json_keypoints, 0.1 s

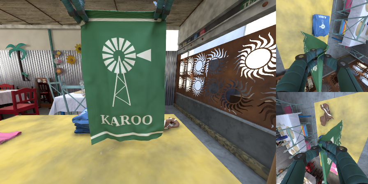R 510 -67 1281, 50 14 -86, -86 -1 -51, 0, tips 0 -5 146, 12 0 146, -12 3 147. L 505 166 1273, 49 -9 -87, 87 5 49, 0, tips 0 0 143, 12 -4 148, -12 -4 147. Base. Head 0 10. Camera 201 0 1099, 98 0 -17, 0 -100 0
{"right": {"points": [450.3, -83.8, 1383.4, 518.8, -67.1, 1285.8, 501.6, -67.4, 1275.7], "thumb": [0.0, -5.2, 145.8], "index": [11.5, -0.5, 145.7], "middle": [-11.5, 3.3, 146.7]}, "left": {"points": [445.5, 176.6, 1376.8, 513.4, 166.7, 1277.8, 496.0, 165.8, 1268.0], "thumb": [0.0, -0.2, 143.4], "index": [11.5, -4.5, 147.5], "middle": [-11.5, -3.6, 147.4]}, "base": [0.0, 0.0, 0.000], "head": [0.000, 0.174]}

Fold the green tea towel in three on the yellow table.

{"right": {"points": [451.6, -87.6, 1381.9, 520.1, -71.9, 1284.1, 502.8, -72.0, 1274.0], "thumb": [0.0, 20.5, 129.7], "index": [11.5, -18.7, 135.4], "middle": [-11.5, -16.5, 135.8]}, "left": {"points": [446.0, 180.9, 1377.0, 513.8, 171.8, 1277.9, 496.3, 170.8, 1268.0], "thumb": [0.0, -20.4, 130.6], "index": [11.5, 17.0, 135.6], "middle": [-11.5, 17.3, 135.4]}, "base": [0.0, 0.1, 0.000]}
